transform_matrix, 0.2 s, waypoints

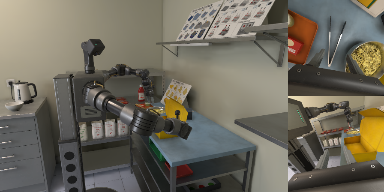R 477 -239 1023, -20 97 -11, 98 20 1, 44. L 583 429 953, 20 -6 -98, 25 -96 11, 70. Base. Camera 99 -1309 1479, 23 94 -25, 97 -24 -1
right matrix: -0.030 0.979 -0.199 0.477 0.102 0.201 0.974 -0.239 0.994 0.009 -0.106 1.023; gripper: 0.044
left matrix: 0.947 0.252 0.197 0.583 0.268 -0.961 -0.060 0.429 0.174 0.110 -0.978 0.953; gripper: 0.070
base: 0.000 0.000 0.000

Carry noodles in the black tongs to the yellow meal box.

right matrix: -0.029 0.979 -0.200 0.477 0.103 0.201 0.974 -0.239 0.994 0.008 -0.107 1.023
left matrix: 0.948 0.248 0.198 0.577 0.264 -0.963 -0.061 0.430 0.175 0.110 -0.978 0.927; gripper: 0.050
base: 0.000 0.000 0.001
